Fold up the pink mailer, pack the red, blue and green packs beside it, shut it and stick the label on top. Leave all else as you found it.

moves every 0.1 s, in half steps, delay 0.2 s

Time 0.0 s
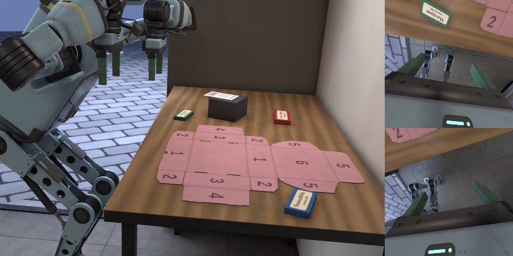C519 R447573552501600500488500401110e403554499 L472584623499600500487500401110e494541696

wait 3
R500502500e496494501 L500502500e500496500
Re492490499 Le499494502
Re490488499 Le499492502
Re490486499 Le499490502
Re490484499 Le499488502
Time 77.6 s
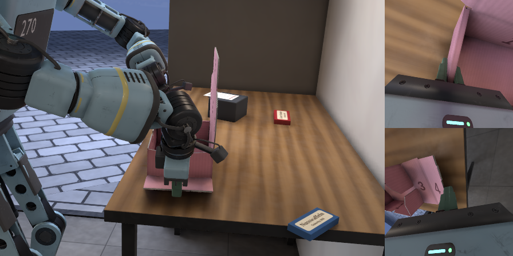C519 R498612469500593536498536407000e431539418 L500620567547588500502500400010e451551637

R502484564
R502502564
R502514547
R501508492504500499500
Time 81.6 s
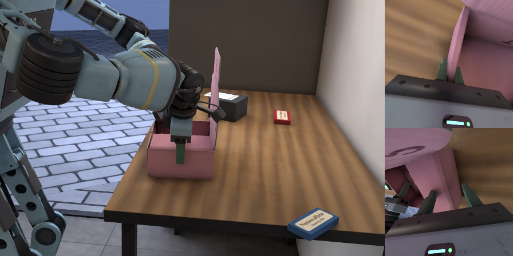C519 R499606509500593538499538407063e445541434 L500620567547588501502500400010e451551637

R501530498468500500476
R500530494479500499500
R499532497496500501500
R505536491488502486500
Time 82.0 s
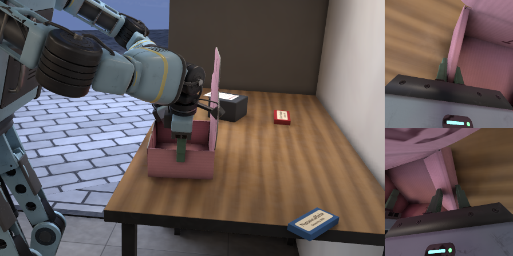C519 R499611509501598518499518402031e450540442 L500620567547588501502500400010e451551637

R516540484467504460500
R520528483465504440500
R514518488482504433490
R506512487495502450500
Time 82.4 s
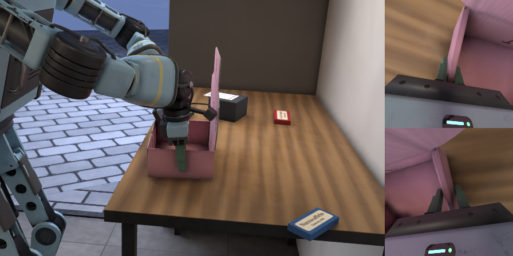C519 R501617508526597502500502400030e450542443 L500620567547588501502500400010e451551637

R502508486497502478473
R501504490
R502502492
R500500500
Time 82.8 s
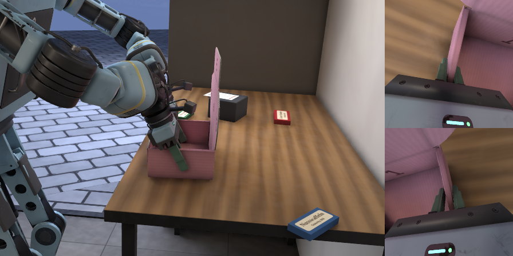C519 R502616507547588501500501400009e446545439 L500620567547588501502500400009e451551637

hold
hold
R501504503499502502497
R501516503499502497500e502504507
R500528500500504494500e499512508
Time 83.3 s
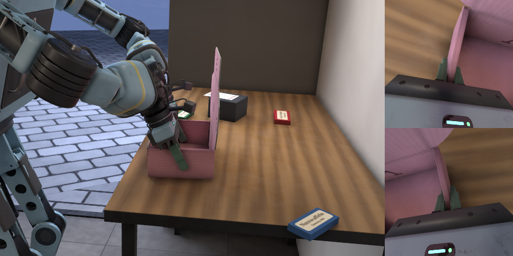C519 R502616507547588500501500400009e446545439 L500620567547588501502500400009e451551637

R500540500499504496508
R498552499
R498548499498502499508
R498542499
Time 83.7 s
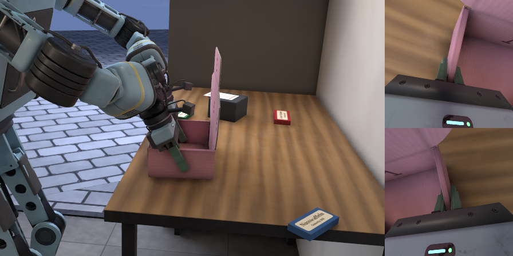C519 R502619507550587501500501400010e446546439 L500620567547588501502500400009e451551637

R500542500
hold
hold
R502538501497502495500
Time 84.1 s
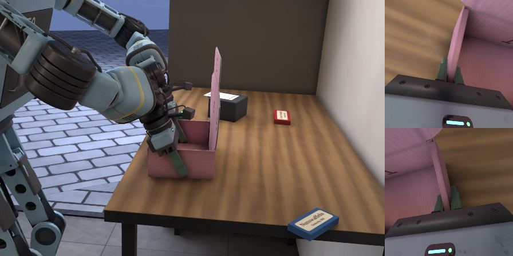C519 R501620507548588501500501400010e446546440 L500620567547588501502500400009e451551637

hold
hold
R502516501497502495516 L504506499500504494517
R500492500499502497524 L509490499499506496524
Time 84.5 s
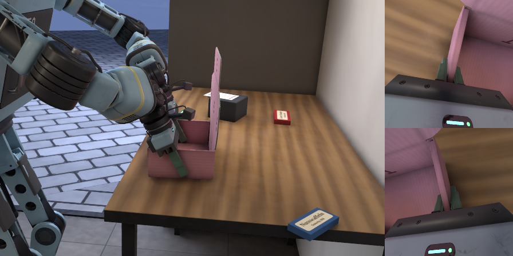C519 R501620507548588501500501400010e446546440 L500620567547588501502500400009e451551637

R496450501498502514500 L504452499500504513500
R488410498498502533512e523438495 L492414504501500534516e527438507
R480398483499494542500e518424483 L486400518498492544500e524430510
R476416463500482540509e502436469 L486418542499482542505e510446520
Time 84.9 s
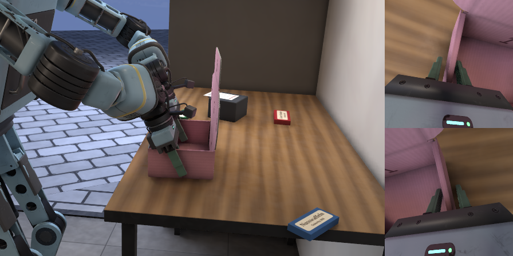C519 R501613507540592499499500400041e449540439 L500613567540592500500500400040e454544638

R491452432501466523500e476456444 L501450574500466525500e492468537
R511488407503454505508e456474429 L516480600501450509505e477484551
R538508403503448499500e460486443 L520498614502444501500e469492555
R562508413503448497509e476490469 L523498617503444499506e468490553
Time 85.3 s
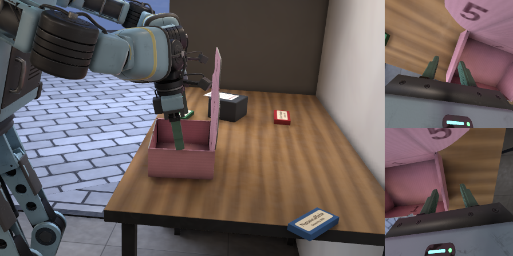C519 R498599496519598503517500402059e445530428 L500597579518598504518500402052e453536646

R580508429504448495500e496494494 L523500617503444497500e470490547
R589510439504448495509 L522502614503444499505e472492541
R589510441504448495500 L523500611503446499500e474492534
R581508440504452495500 L522498608503446497505e478492529
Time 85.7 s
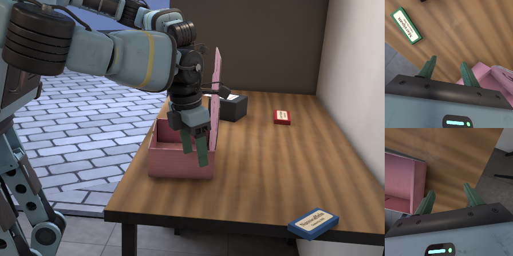C519 R512600479519597513554501416076e443528426 L505596603516598513557501418063e447534657

R550506462501468496500 L521498610503446497500e479490525
R517506487 L520500612503446499506e483492520
R502502501 L520496614503446499500e489492515
L518498611503444497505e492494510
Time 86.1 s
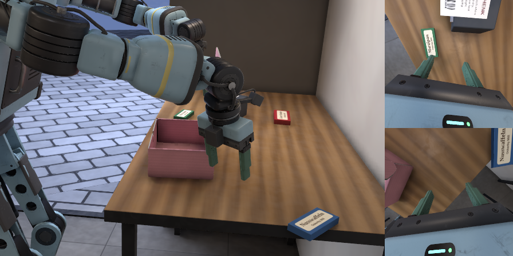C519 R527601469517597520575500434078e447530431 L510595627511597520586501448074e442532662

L520498612503444497500e498496506
L520496605503448497500e504494499
L512500567503468499500
L505498523503488499500
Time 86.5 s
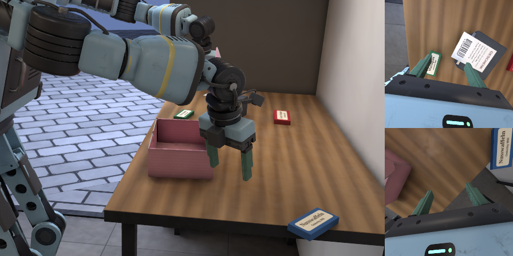C519 R527601469517597519575500434078e447530431 L514594652503597525599500488080e441531664

L500502500
hold
hold
hold
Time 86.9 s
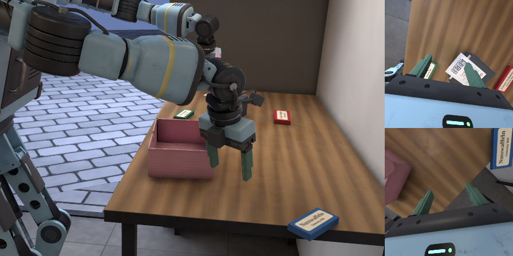C519 R526601469517597519575500434078e447530431 L516594658501597526600500498080e442530663

B503501499
B511502496
B523505491
B537507486
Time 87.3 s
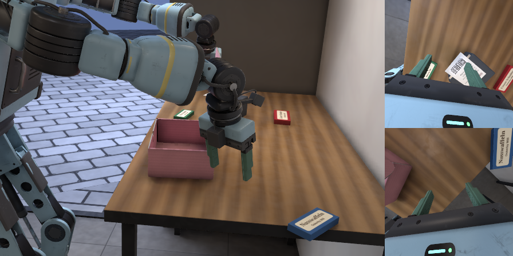C519 R528600468518597519574499433078e448530431 L519593657501597526600499497080e444530663

L508508501499500502500 B548509483
B555510480
B560511478
B562512477
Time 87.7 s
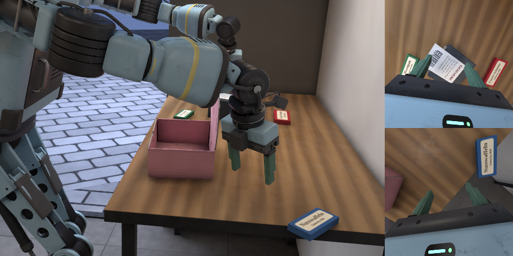C519 R543601464518597518571500430078e462530430 L543594653502597526600500492080e469530663

B560512478
B555510480
B547509483
B537507486
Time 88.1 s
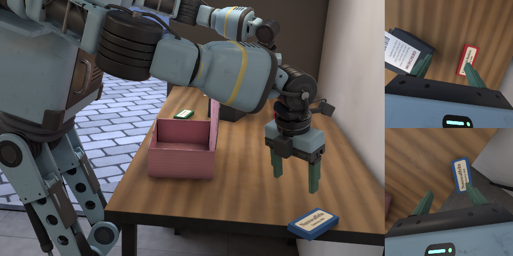C519 R565601457519597517566500425078e480530429 L577595646503597525599500486080e503530660

B525505490
B512502495
hold
hold
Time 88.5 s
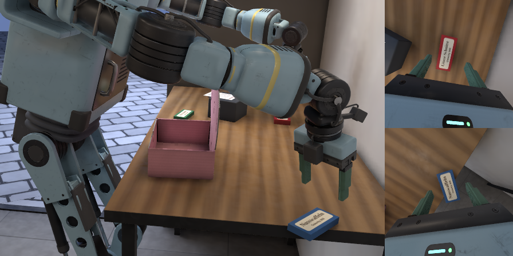C519 R574602453519597516564500423078e489530428 L592595641504597525598501483080e519530658

hold
hold
hold
hold
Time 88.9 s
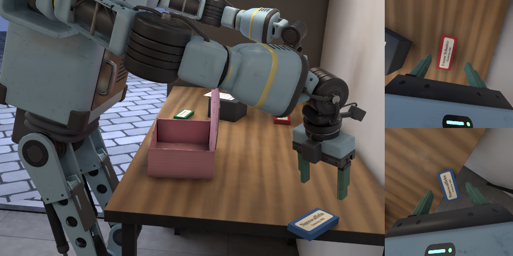C519 R573601453520597516564500423078e488530428 L591594641504597525598500483080e519530658

hold
hold
hold
R491532501500494500500 L497546503
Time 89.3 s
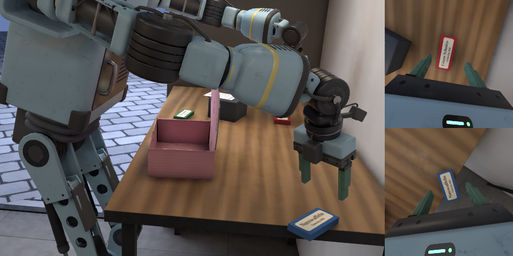C519 R573601453520597516564500423078e489530428 L591594641504597525598500483080e519530658

R483564501500488500500 L493590508500498500500
R483582501500490500500 L491612508
R494572500501494498497 L496600505501500498497
R496558501500498500496 L497576503500500500496
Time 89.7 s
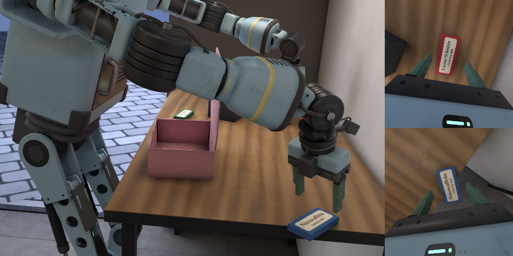C519 R571612453519597518569500427078e488535429 L590610642504597525599500484080e518537655

R497538501 L500544500
R501518498 L503516499
L498506499
hold
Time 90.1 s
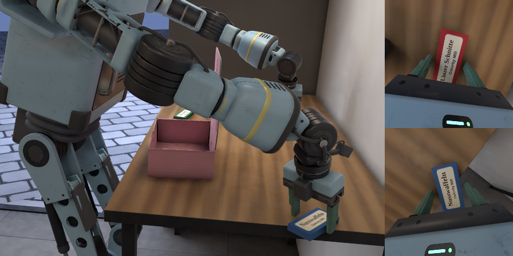C519 R570621453519597518569500428074e488540432 L590621643504597525599500484076e519542651

R499500502500500500497 L499500502500500500497
L499500502500500500496
R498500499500500500497 L500500500500500500497
hold
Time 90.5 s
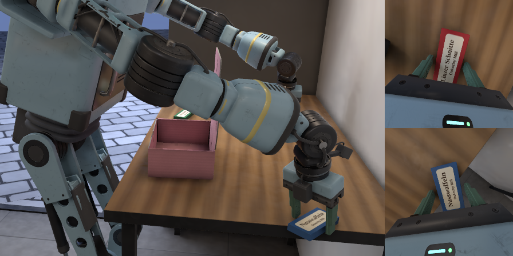C519 R570621453519597518569500428071e488540432 L590621643504597525599500484072e519542652

R500500500500500500497 L500500500500500500497
hold
R500500500500500500497 L500500500500500500497
hold
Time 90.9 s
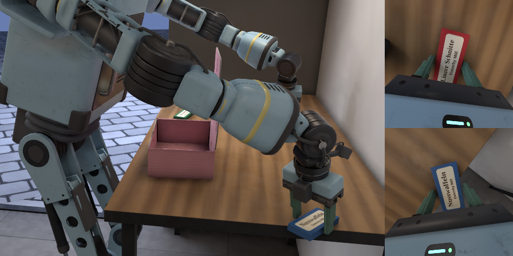C519 R570621453519597518569500428065e488540432 L590621643504597525599500484067e519542652

R500500500500500500497 L500500500500500500497
hold
R500500500500500500497 L500500500500500500497
hold
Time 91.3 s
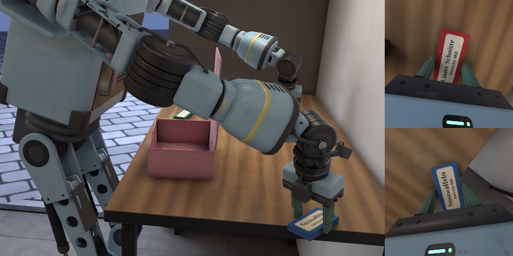C519 R570621453519597518569500428059e488540432 L590621643504597525599500484061e519542652

R500500500500500500497 L500500500500500500497
hold
R500500500500500500497
hold
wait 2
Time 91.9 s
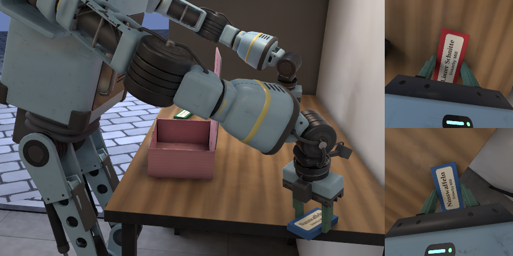C519 R570621453519597518569500428053e488540432 L590621643504597525599500484057e519542652

hold
R498500499 L500498500
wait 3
R496454501e494470479 L500464500e499478516
R487414502 L500428500e497462528
R460410506497510501500 L500412500e497458528
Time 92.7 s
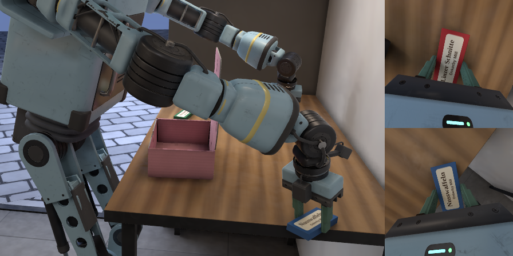C519 R569621453519597518569500428053e488538430 L589621643504597525599500484057e518541653

R425442511494518504500 L496422501
R412452513492522504500 L500418500
R407452514493522502500 L503418499
R403456515493522502500 L500448500
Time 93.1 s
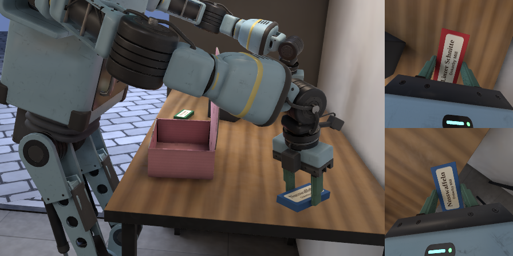C519 R559604455519597513563498422053e477529418 L589603643504597525599500483057e518533659

R403456515492522504500 L500482500
R402458516492524504500 L500498500
R405456515492524504500e452474474
R403456515492522504500e454474479
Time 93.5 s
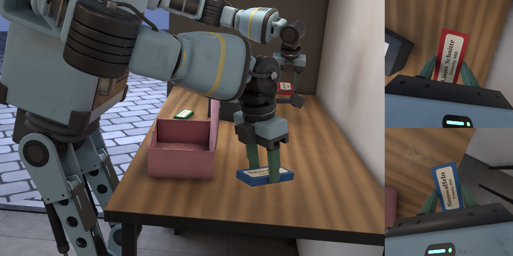C519 R538595458519598505549495413053e465524410 L589594643504597525599500483057e518530660

R406458516495522503500e459482484
R440474510497514503500e474490489
R478492503
hold
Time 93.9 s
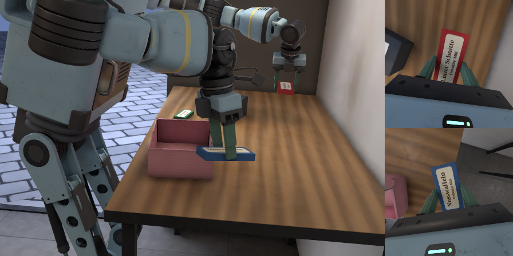C519 R518586462518598498534492406053e456520406 L589593643504597525599500483057e518530660

R502500501500500500500
R500500500
hold
hold
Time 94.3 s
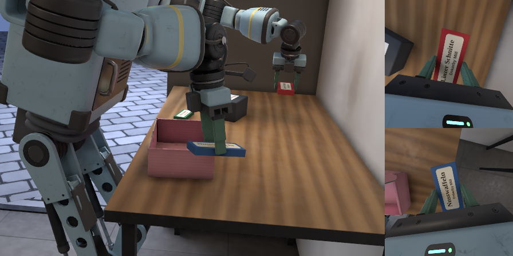C519 R517585462517598497533491406053e456520406 L590593643504597525599500483057e518530660

B494500502
B484499506
B472499510
B461499514
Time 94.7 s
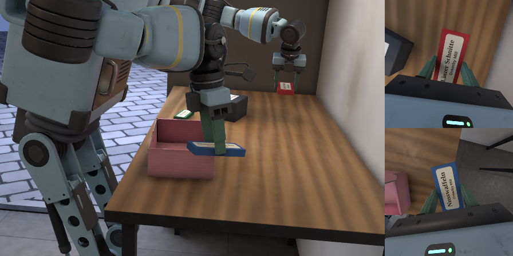C519 R516586462517599497534492406053e454520407 L588594643504597525599501484057e514530661

B451498517
B444497520
B439497522
B436497523
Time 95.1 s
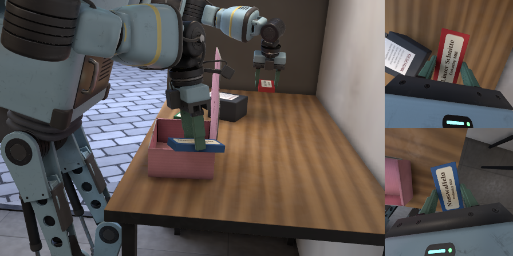C519 R499586470517599498539491408053e442520410 L561594654502597526599500489057e488530667

B435497523
B437497522
B441498521
B448498519
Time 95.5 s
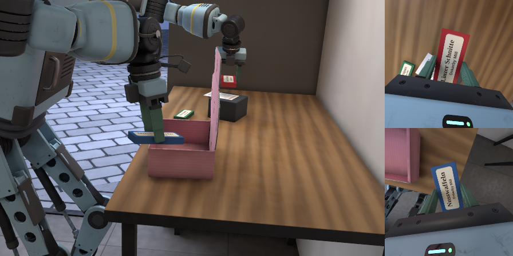C519 R479585477517598499544491411053e423520414 L530593665501597526600500495057e452530674

B457498516
B466498512
B477499508
B489500504
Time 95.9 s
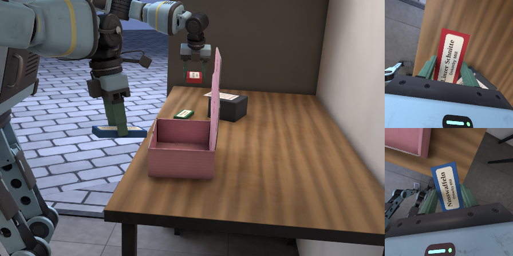C519 R460585482518598500549491413053e410520417 L499593673500597526600500501057e426530677

hold
hold
hold
hold
